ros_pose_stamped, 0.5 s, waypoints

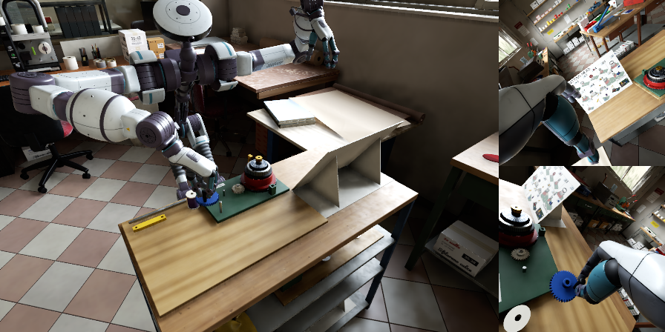R 775 -201 159, 1 0 -100, 71 71 1, 1, tips 21 43 153, 25 73 155, 8 56 78. L 477 483 424, 0 0 -100, -100 0 0, 119, tips 21 14 152, 30 -130 154, 6 -130 154. Base. Camera 1467 -424 746, -72 41 -56, 49 87 0
right_pose: {position: {x: 0.7752, y: -0.2012, z: 0.1594}, orientation: {x: 0.383, y: 0.924, z: 0.001, w: 0.005}}
right_gripper: {position: 0.0007}
right_thumb: {thumb_x: 0.0211, thumb_y: 0.0434, thumb_z: 0.1526}
right_index: {index_x: 0.0254, index_y: 0.0727, index_z: 0.1547}
right_middle: {middle_x: 0.0085, middle_y: 0.0563, middle_z: 0.0783}
left_pose: {position: {x: 0.4770, y: 0.4829, z: 0.4236}, orientation: {x: 0.707, y: -0.707, z: 0.000, w: 0.001}}
left_gripper: {position: 0.1190}
left_thumb: {thumb_x: 0.0215, thumb_y: 0.0136, thumb_z: 0.1519}
left_index: {index_x: 0.0299, index_y: -0.1296, index_z: 0.1536}
left_middle: {middle_x: 0.0058, middle_y: -0.1301, middle_z: 0.1545}
base: {forward: 0.0000, left: 0.0000, turn_left: 0.000}

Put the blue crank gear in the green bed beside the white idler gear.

right_pose: {position: {x: 0.7034, y: -0.1387, z: 0.1410}, orientation: {x: 0.651, y: 0.759, z: 0.003, w: 0.006}}
right_gripper: {position: 0.0000}
right_thumb: {thumb_x: 0.0261, thumb_y: 0.0654, thumb_z: 0.1456}
right_index: {index_x: 0.0280, index_y: 0.0514, index_z: 0.1467}
right_middle: {middle_x: 0.0085, middle_y: 0.0563, middle_z: 0.0782}
left_pose: {position: {x: 0.4768, y: 0.4832, z: 0.4237}, orientation: {x: 0.707, y: -0.707, z: 0.000, w: 0.000}}
